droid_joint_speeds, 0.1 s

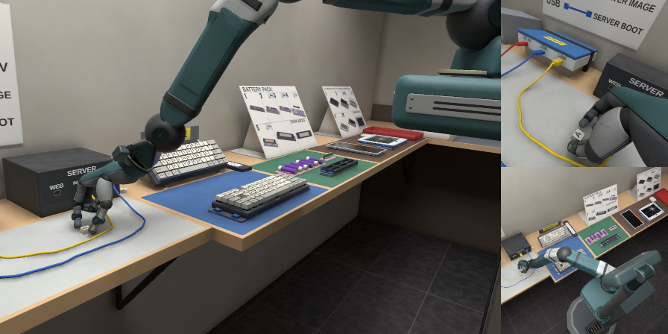R joints -35 75 75 -13 34, 611 426 836, -4 39 -92, 99 14 2, 15, tips 16 26 124, 16 67 126, 6 44 73. Torso joints 770. Camera -23 775 1138, 56 -79 -25, -80 -59 6

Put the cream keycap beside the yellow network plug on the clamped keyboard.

[-0.10, 0.02, -0.33, 0.57, -1.65, 0.83, 0.000, 0.000, 0.000, 0.000, 0.000, 0.000, 0.000, 0.000, 0.000, 0.000]
